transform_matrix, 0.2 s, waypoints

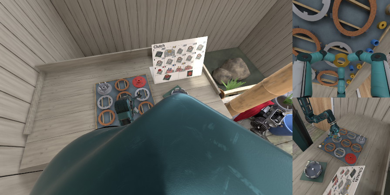R 320 -192 73, 0 1 -100, -65 76 0, 35, tips 0 -26 136, 22 13 136, -22 13 135. Base. Head -53 63. Camera 68 -50 776, 28 -36 -89, -79 -61 0
matrix: -0.758 -0.652 0.004 0.320 -0.652 0.758 0.009 -0.192 -0.009 0.004 -1.000 0.073; gripper: 0.035; thumb: 0.000 -0.026 0.136; index: 0.022 0.013 0.136; middle: -0.022 0.013 0.135
base: 0.000 0.000 0.000
head: -0.918 1.097

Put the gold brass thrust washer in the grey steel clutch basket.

matrix: -0.851 -0.525 -0.002 0.299 -0.525 0.851 0.004 -0.239 -0.001 0.004 -1.000 0.074; gripper: 0.020; thumb: 0.000 -0.023 0.135; index: 0.019 0.011 0.134; middle: -0.018 0.011 0.133
base: 0.000 0.000 -0.001
head: -0.916 1.097
